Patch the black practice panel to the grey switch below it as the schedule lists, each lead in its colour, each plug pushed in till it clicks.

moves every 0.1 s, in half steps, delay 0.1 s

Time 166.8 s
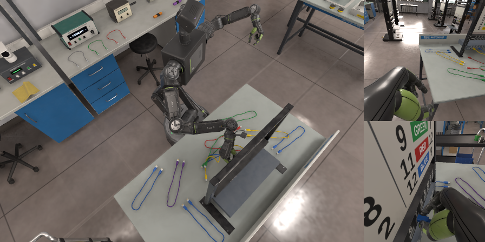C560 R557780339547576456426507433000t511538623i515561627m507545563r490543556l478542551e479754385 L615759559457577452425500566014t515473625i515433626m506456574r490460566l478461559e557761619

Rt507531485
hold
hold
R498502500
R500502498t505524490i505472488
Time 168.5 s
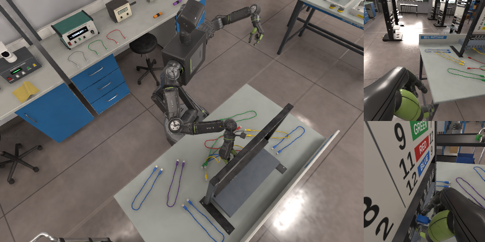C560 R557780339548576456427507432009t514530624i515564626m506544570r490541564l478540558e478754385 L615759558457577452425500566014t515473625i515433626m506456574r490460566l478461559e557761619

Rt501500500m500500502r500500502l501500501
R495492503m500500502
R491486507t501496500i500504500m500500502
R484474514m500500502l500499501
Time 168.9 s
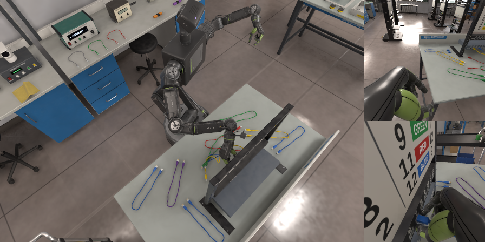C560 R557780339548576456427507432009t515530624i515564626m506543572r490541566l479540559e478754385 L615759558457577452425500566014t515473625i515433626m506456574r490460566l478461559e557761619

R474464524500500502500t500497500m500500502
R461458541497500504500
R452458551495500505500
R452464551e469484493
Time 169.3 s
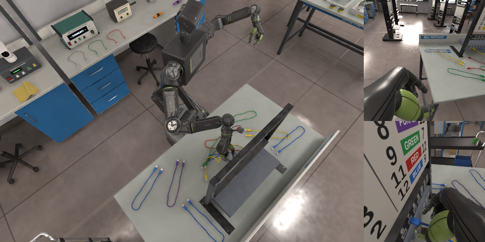C560 R551772346546576455427505432014t515527624i515567626m506543574r490541566l479539560e473752384 L615759558457577452425500566014t515473625i515433626m506456574r490460566l478461559e557761619

R457470546497500504500e473474492
R464474539497500504500e475450488
R471478530497500504500e481440489
R477486521e483446491
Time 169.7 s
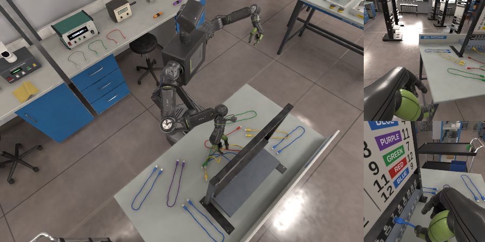C560 R542766356544576453426501432014t515527624i515568626m506543574r490541566l478539560e467742382 L615759558457577452425500566014t515473625i515433626m506456574r490460566l478461559e557761619

R486494510
hold
hold
hold
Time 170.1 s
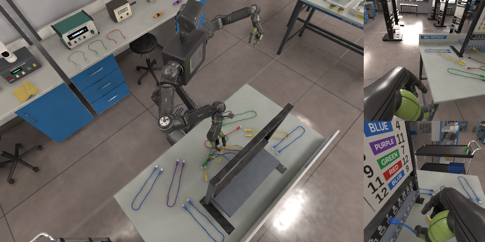C560 R540765358544576453426500432014t515527624i515568626m506543574r490541566l478539560e466739381 L615759558457577452425500566014t515473625i515433626m506456574r490460566l478461559e557761619

hold
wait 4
B500499500
B499494497
B498485494
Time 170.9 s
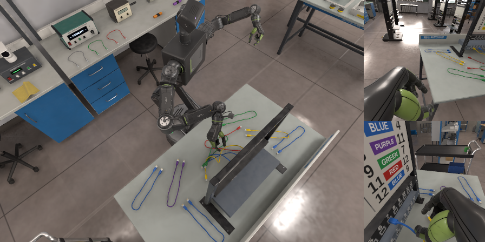C560 R540765357544577453426500432014t515527624i515568626m506543574r490541566l478539560e465739380 L615759558457576452425500566014t515473625i515433626m506456574r490460566l478461559e556761618

R494500497500500500500 B496476490
B495467486
B493459482
B492451479
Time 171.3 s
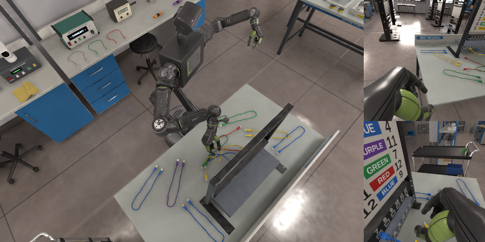C560 R527765347542577451424500435014t515527624i515568626m506543574r490541566l478539560e450739371 L609759545456576453427500569014t515473625i515433626m506456574r490460566l478461559e552761605

B491446477
B491441475
B490438473
R498498500 B489436472
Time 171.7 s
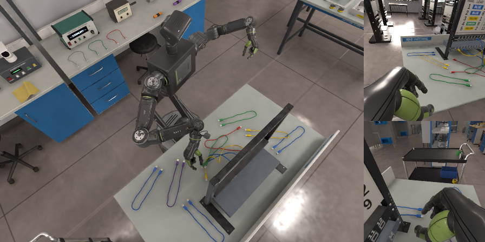C560 R499765326538577448420500441014t515527624i515568626m506543574r490541566l478539560e423739356 L595759518452576457433500574014t515473625i515433626m506456574r490460566l478461559e542761581

B489435472
B489436473
B489438474
B490441475
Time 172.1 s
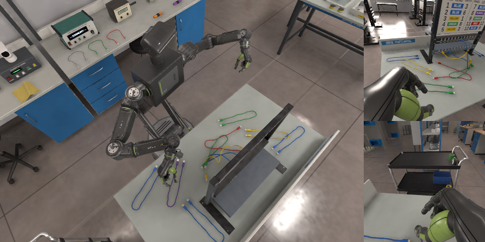C560 R464765305534577445415500447014t515527624i515568626m506543574r490541566l478539560e392739341 L576759488449577461439500579014t515473625i515433626m506456574r490460566l478461559e528761556

B491446476
B492452479
B494459482
B495467486
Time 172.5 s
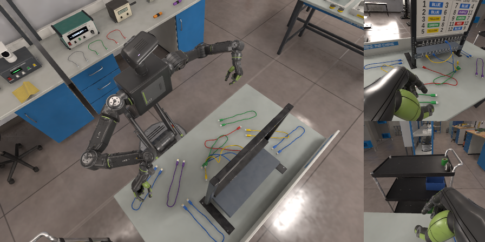C560 R435765290530577443412500453014t515527624i515568626m506543574r490541566l478539560e367739331 L558759464447577465444500583014t515473625i515433626m506456574r490460566l478461559e517761537

B496476490
B498485494
hold
hold
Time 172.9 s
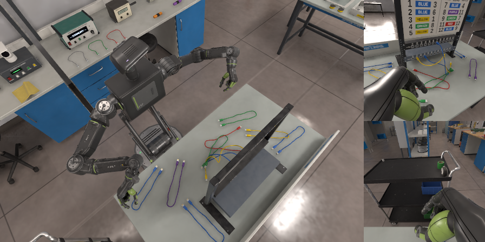C560 R423765284529577443410500456014t515527624i515568626m506543574r490541566l478539560e359739328 L551759456446577466447500585014t515473625i515433626m506456574r490460566l478461559e513761531

hold
hold
hold
hold
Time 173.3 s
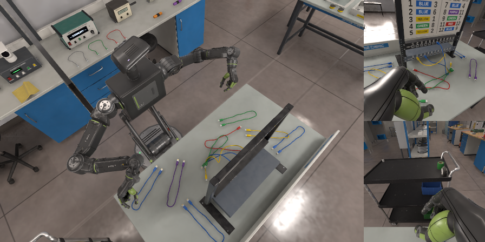C560 R424765285528577442410500456014t515527624i515568626m506543574r490541566l478539560e359739328 L552759456445576466447500585014t515473625i515433626m506456574r490460566l478461559e513761531

hold
hold
hold
R495498503500494500500 L496506489500496500500
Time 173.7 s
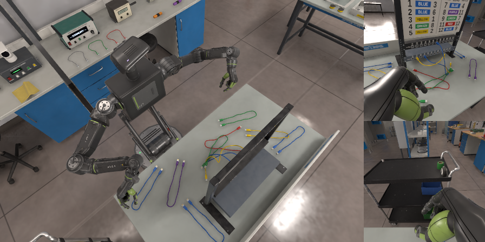C560 R424765284528577442410500456014t515527624i515568626m506543574r490541566l478539560e359739328 L552759456446577466447500585014t515473625i515433626m506456574r490460566l478461559e513761531

R491496507500488500500 L488514474500492500500
R482496509500480500500 L479526452500486500500
R478496513500472500500 L474536431500480500500
R475494516500466498500 L470540419498478498500
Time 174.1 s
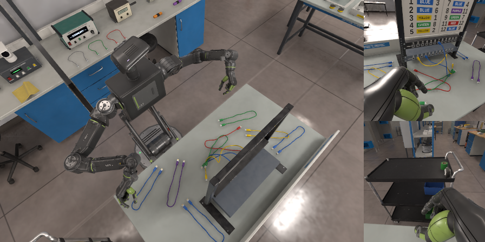C560 R422765286535577446416500446014t515527624i515568626m506543574r490541566l478539560e350737331 L549764448448576462440499580014t515473625i515433626m506456574r490460566l478461559e511764531

R477494519500462498500 L468542414498478498500
R477494519500462500500 L469544412498476500500
R477494517500462500500 L469544410498476500500
R479496517502462500500 L469544410498476500500e528480488
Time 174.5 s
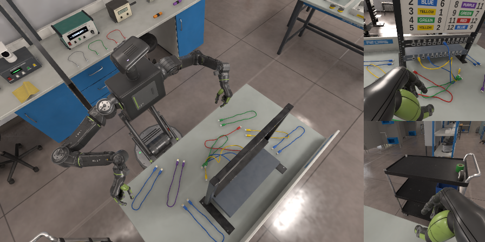C560 R418764290548576457434500425014t515527624i515568626m506543574r490541566l478539560e334732340 L543774429455577454428499569014t515473625i515433626m506456574r490460566l478461559e512765530

R479496517502462500500 L469544410498476500500e536484475
R479494517500462500500 L471544413498476500500e533516452
R477494517500464500500 L471542413498476498500e521560428
R479494517500464500500 L471540409498476498500e506592406
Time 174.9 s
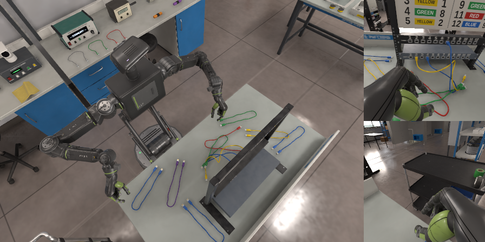C560 R414763295558577472457500410014t515527624i515568626m506543574r490541566l478539560e322726353 L537784410464577447417499556014t515473625i515433626m506456574r490460566l478461559e519768520

R479494517502462498500 L472532407498476500500
R480496515502462498500 L472516407500476500500
R480496515500462500500 L470498406500474500500
R481494517500462500500 L470484406500476498500
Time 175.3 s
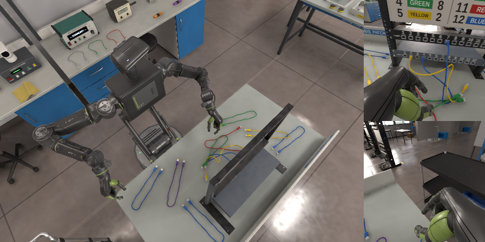C560 R410762299563577490484500401014t515527624i515568626m506543574r490541566l478539560e315720364 L531790390474577441409499540014t515473625i515433626m506456574r490460566l478461559e516787495

R481494519502462500500e484480536 L471476409500478498500
R483494520500462500500e487482530 L474476415500480500500
R483494518500462500500e493490519 L475480421498482500500
R483494518500462500500 L477482426498484500500
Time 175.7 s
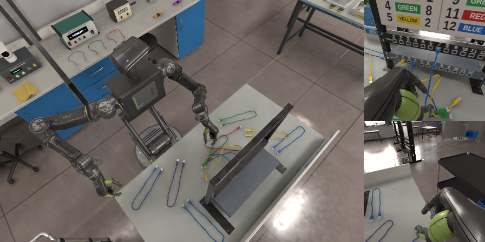C560 R406762303564577507511500401014t515527624i515568626m506543574r490541566l478539560e312716371 L525786370483577438403500525014t515473625i515433626m506456574r490460566l478461559e513792468

R485492520500462498500 L477486428500484500500
R485492522500462500500 L478498432500486500500
R485492522500460500500 L479512440500488500500e491488442
R487492522500460500500 L483536453500490500500e501488470
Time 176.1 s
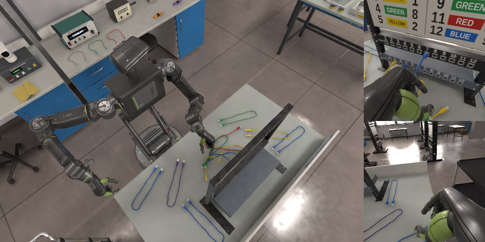C560 R402761307559577524538500407014t515527624i515568626m506543574r490541566l478539560e311721372 L520785354490577437401500515014t515473625i515433626m506456574r490460566l478461559e508791451

R487492522500460500500 L489556464498492500500e490502486
R487492522500462500500 L490568472498494500500e477514494
R485494520500462498500 L491574476500496500500e472518496
R483494518500464498500 L493572479500496500500e474516498
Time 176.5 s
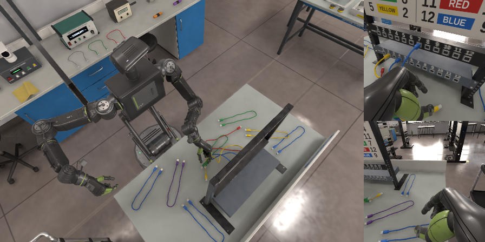C560 R398760311550577540562500422014t515527624i515568626m506543574r490541566l478539560e312725369 L518797346495577436400500509014t515473625i515433626m506456574r490460566l478461559e505792449

R485494518500466500500 L493574481500496500500e474514498
R490494515500474500500 L493572483498496500500e476512496
R494496511500484500500 L492566485498496500500
L497550491
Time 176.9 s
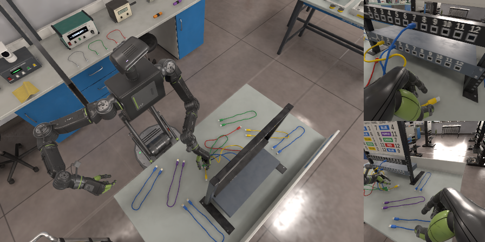C560 R395759314541576550578499437014t515527624i515568626m506543574r490541566l478539560e313726366 L516814341496577436400500506014t515473625i515433626m506456574r490460566l478461559e499795448

L497528495
L498512500
hold
hold
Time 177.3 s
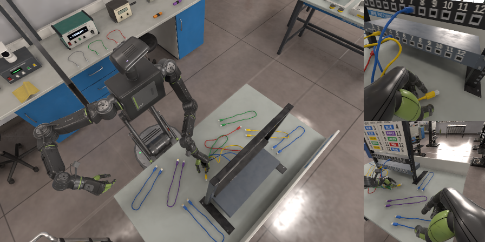C560 R395759315540577550579499438014t515527624i515568626m506543574r490541566l478539560e313726366 L516820340497576436400500505014t515473625i515433626m506456574r490460566l478461559e498796448

hold
hold
R501498504500498500500
R503496507 L501496504
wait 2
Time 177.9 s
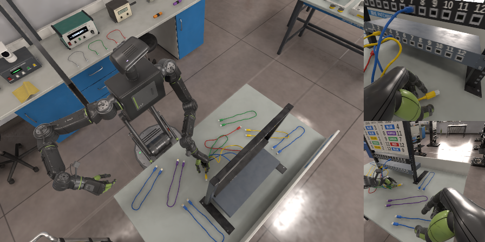C560 R395759315540576551579500439014t515527624i515568626m506543574r490541566l478539560e313726366 L516820340497576436400500505014t515473625i515433626m506456574r490460566l478461559e498796448

hold
L507504495500496500500
L516510486500492502500
L524518477500490502500
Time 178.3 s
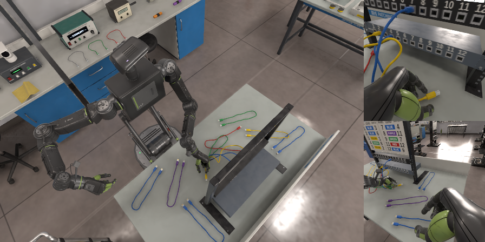C560 R395759315540576551579500439014t515527624i515568626m506543574r490541566l478539560e313726366 L517821339498577436400500503014t515473625i515433626m506456574r490460566l478461559e497795446

L526526474500488500500
L519526483500490500500
L509522493
L504516501
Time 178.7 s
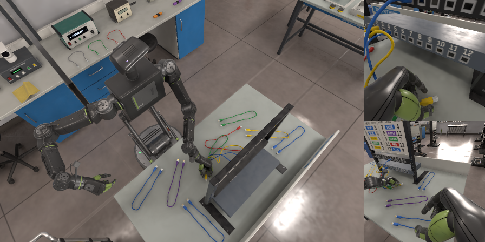C560 R395759315540576551579500439014t515527624i515568626m506543574r490541566l478539560e313726366 L522826334502577436400499496014t515473625i515433626m506456574r490460566l478461559e495794441

L502510502
L500504502
hold
hold
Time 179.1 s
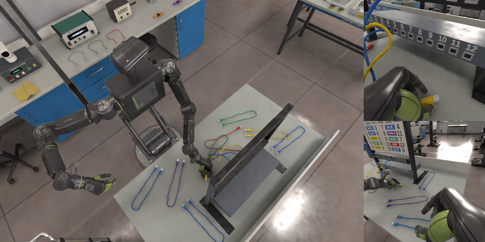C560 R395759315540576551579500439014t515527624i515568626m506543574r490541566l478539560e313726366 L522828334502577436400499496014t515473625i515433626m506456574r490460566l478461559e494794441

hold
hold
L497492506
L495484505t500493500i500506500
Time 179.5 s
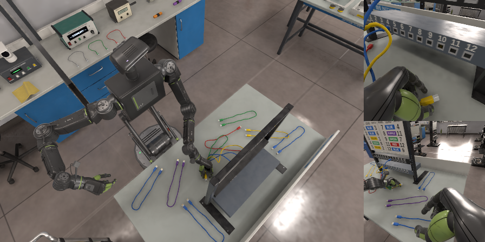C560 R395759315540576551579500439014t515527624i515568626m506543574r490541566l478539560e313726366 L522828334502577436400499496014t515473625i515433626m506456574r490460566l478461559e494794441

hold
L499494504t500493500i500506500
Lt500494500i500507500
Lt500498499i500503499
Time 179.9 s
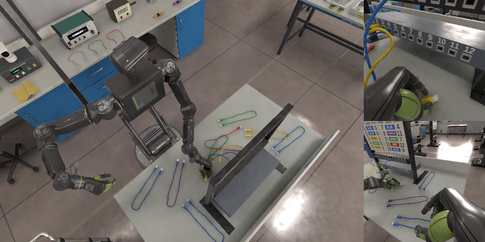C560 R395759315540576551579500439014t515527624i515568626m506543574r490541566l478539560e313726366 L521827334502577436400499496004t515467625i516439626m506456574r490460566l478461559e495794441

Lt500494498i501506498m500500498r500500499l501499499
Lt500496498i501504498m500500497r500500497l501500497
L500504502t500495499e503496496
L500512502t500497499m500500497r500500497l500500497e503498496
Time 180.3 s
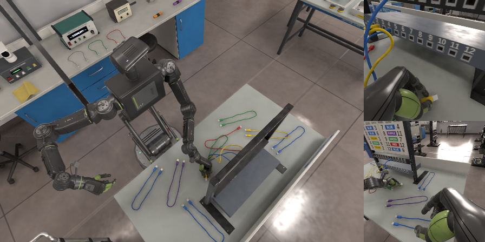C560 R395759315540576551579500439014t515527624i515568626m506543574r490541566l478539560e313726366 L521827334502577436400499496000t516463624i516443625m506456572r490460564l479461558e495794441

L500516502m500500497r500499498
L499520504r500499498l500499499
R502498502 Lt498498500m500500498l500499499
Li500504499r500499498
